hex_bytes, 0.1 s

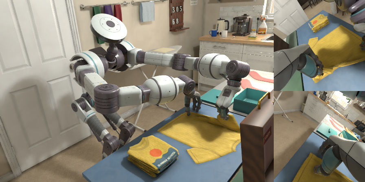R 298 653 1151, 0 100 0, 72 0 70, 51, tips 21 22 153, 30 94 155, 6 93 155. L 420 586 961, 19 96 18, 68 -27 68, 0, tips 20 -47 154, 31 -62 155, 6 -61 153. Base. Camera 1485, -3 39 92, 100 7 0

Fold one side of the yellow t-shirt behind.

8027FF825800800800923800800800800800800800800800800800800800800800FFF800800800800800800800800800800800800
